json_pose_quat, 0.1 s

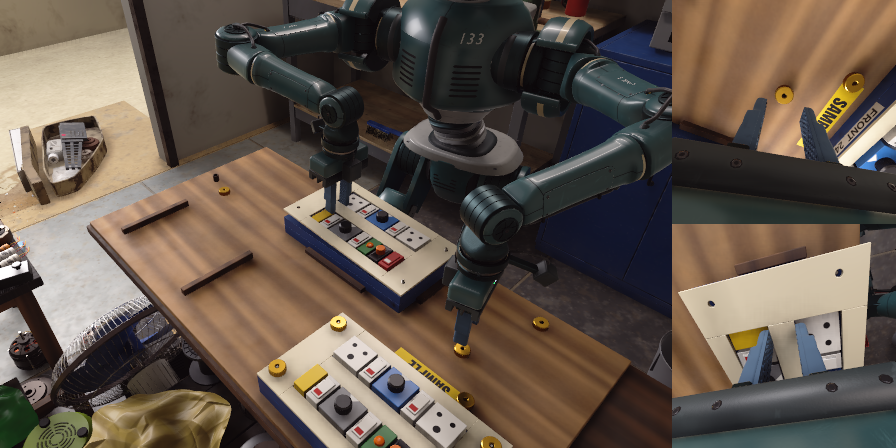R 387 -62 79, -1 -5 -100, -98 19 0, 27. L 531 281 73, 1 1 -100, 100 6 1, 39. Base. Camera 1070 424 672, -64 -46 -61, -58 81 0
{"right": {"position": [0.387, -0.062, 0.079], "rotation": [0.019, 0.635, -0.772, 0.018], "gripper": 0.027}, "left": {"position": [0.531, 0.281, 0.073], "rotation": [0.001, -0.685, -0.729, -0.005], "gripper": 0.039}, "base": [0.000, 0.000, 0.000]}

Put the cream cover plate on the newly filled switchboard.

{"right": {"position": [0.387, -0.062, 0.077], "rotation": [0.018, 0.634, -0.773, 0.017], "gripper": 0.000}, "left": {"position": [0.532, 0.281, 0.051]}}
